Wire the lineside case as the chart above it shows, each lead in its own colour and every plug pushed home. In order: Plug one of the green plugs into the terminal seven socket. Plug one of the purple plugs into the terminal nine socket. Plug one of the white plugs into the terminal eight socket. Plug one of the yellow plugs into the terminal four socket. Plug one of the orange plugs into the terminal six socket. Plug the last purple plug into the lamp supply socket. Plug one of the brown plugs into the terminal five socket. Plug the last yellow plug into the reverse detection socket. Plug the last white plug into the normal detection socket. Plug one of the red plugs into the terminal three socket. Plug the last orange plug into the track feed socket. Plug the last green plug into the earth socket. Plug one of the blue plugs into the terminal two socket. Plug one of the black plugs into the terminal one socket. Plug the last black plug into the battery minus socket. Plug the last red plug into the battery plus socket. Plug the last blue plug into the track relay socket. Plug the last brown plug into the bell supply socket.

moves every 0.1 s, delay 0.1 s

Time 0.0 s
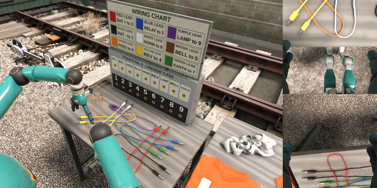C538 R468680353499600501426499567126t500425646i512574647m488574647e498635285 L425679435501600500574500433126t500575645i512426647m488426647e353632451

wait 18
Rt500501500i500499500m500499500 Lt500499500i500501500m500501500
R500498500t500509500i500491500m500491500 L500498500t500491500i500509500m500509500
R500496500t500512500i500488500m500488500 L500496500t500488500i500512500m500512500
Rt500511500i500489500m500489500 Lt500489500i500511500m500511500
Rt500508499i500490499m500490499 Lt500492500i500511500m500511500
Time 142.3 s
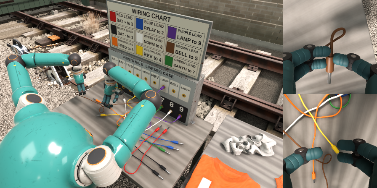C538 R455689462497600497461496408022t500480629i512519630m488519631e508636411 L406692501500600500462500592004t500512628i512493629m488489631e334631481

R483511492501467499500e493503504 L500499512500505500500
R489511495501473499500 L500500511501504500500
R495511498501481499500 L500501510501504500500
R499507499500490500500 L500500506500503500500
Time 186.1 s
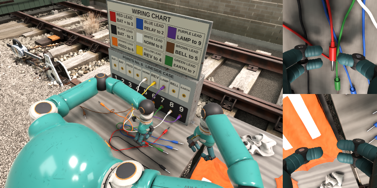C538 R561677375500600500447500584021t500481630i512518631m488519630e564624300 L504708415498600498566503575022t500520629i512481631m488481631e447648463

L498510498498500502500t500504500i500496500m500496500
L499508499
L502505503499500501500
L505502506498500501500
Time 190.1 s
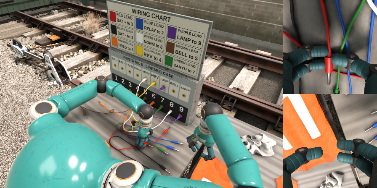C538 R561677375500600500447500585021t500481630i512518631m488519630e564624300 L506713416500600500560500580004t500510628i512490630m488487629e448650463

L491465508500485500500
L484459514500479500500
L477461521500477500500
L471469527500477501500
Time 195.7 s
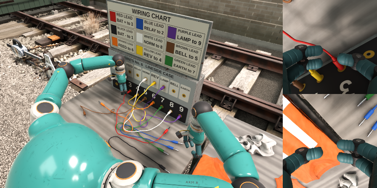C538 R553681382500600501482499598021t500481630i512518631m488519630e567625309 L470694505507600501491499600022t500520630i512481631m488482631e395641480

R488507511500510500500 L490497495500535500500
R488507511500510500500 L490498495500535501500e492496499
R488506511500510500500 L490498495500535501500
R488506511500509500500 L490498495500536500500
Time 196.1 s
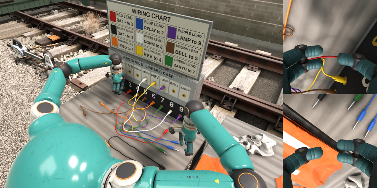C538 R548683386500600501496499600021t500481630i512518631m488519630e568626314 L466693503506600498538500593021t500520630i512481631m488482631e392640480

R487507511500509500500 L489499496500536500500
R487508510500509500500 L489500496500535501500
R488508510501509500500 L490500495500535501500
R488508511501509500500e501500514 L490500495500535500500
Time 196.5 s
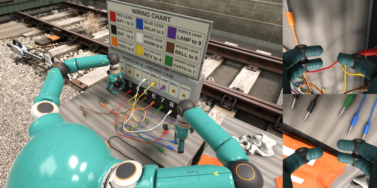C538 R542687392500600501512499599021t500481630i512518631m488519630e569628322 L461692500503600495584500554021t500520630i512481631m488482631e388640479

R488508511500509500500e500499518 L489500495500536500500
R488508510500509500500 L488501496501536500500
R488509510500510500500 L489501495501535500500
R489509510500510500500 L489502495500535500500
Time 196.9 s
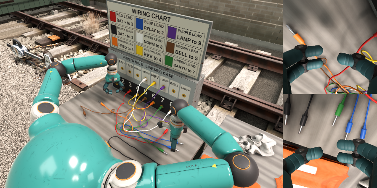C538 R536691396500600501526499597021t500481630i512518631m488519630e570629330 L456693498500600496600500502021t500520630i512481631m488482631e384640479

R489509510500510500500 L490502496500535500500
R490510509500510500500 L490502496501535500500e492496498
R491510508501510500500 L490502496501535500500
R491510507501511500500 L490503496500535500500
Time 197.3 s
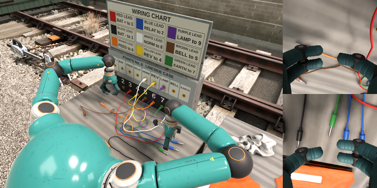C538 R532694400500600500539500592021t500481630i512518631m488519630e570630335 L452693496498600497590500456021t500520630i512481631m488482631e381640478

R492511507500511500500 L490504496500536500500
R493510506500509500500 L490503496500536499500
R495509505500508500500 L490503497500535499500
R497508503500507499500 L491504497500535499500
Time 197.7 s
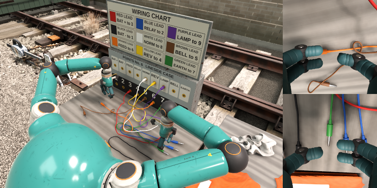C538 R528699403500600501553499585021t500481630i512518631m488519630e569632340 L448695495498600499554501416021t500520630i512481631m488482631e376640477

R498507502500506500500 L492505496500535500500
R498506502501505500500 L492504497500535499500
R499506502501505500500 L493504497500536499500
R499504500500503500500 L493505498500536499500e493497497
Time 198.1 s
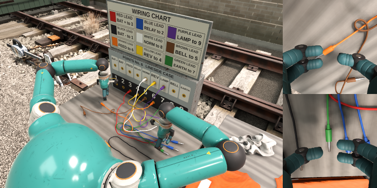C538 R527702404501600501562498579021t500481630i512518631m488519630e569634343 L443697493499600501496501400021t500520630i512481631m488482631e371640475

L494506498499535499500e493497497
R500500500 L493506498499535499500
L494507498500534499500
L495510498500526500500
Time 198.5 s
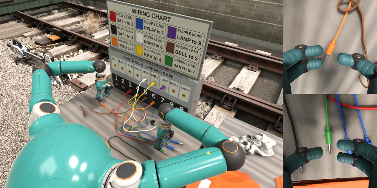C538 R527703404501600501563499578021t500481630i512518631m488519630e569634343 L441699492501600501451501413021t500520630i512481631m488482631e368639474

L495512498500516500500
L497509499500508500500
hold
hold
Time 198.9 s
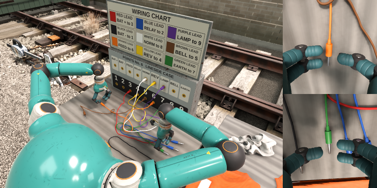C538 R527703405501600501563499578021t500481630i512518631m488519630e569634343 L439703492501600501428502430021t500520630i512481631m488482631e366640473

hold
L501508500500499500500
L501517501
L500521501499499500500
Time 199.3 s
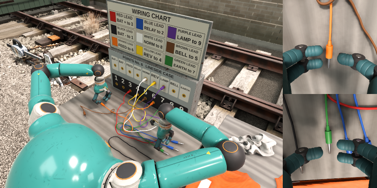C538 R527703404501600501563499578021t500481630i512518631m488519630e569634343 L439706492501600501429501430021t500520630i512481631m488482631e366641473

L500520500
L500517500
L500513500t500496500i500505500m500504500
L500507500t500495500m500505500
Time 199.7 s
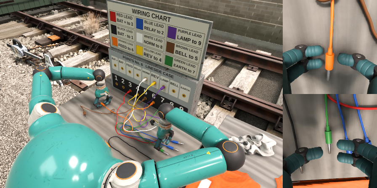C538 R527703405501600501563499578021t500481630i512518631m488519630e569634343 L439714492501600500429501429021t500520630i512482631m488482631e367644474

Li500505500m500505500
Lt500497500i500505500m500505500
Lt500497500i500505500m500505500
Lt500502500i500505500m500502500
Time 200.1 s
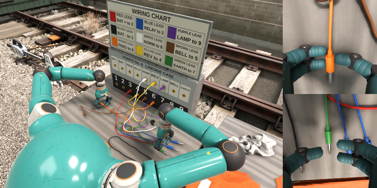C538 R527703404501600501563499578021t500481630i512518631m488519630e569634343 L439714492501600500429501429010t500515629i512488630m488488630e367645474

Li500505500m500499500
Lt500492495i500506496m500507496
Lt500482488i500512492m500514492
Lt500475482i500518487m500520487
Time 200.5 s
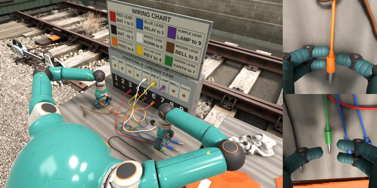C538 R527703404501600501563499578021t500481630i512518631m488519630e569634343 L439715492501600500429501429006t500514628i512492629m488489629e367645474

Lt500477484m500520488
L500498500
L500495500500499500500
L500490500500493500500t500478484i500519488
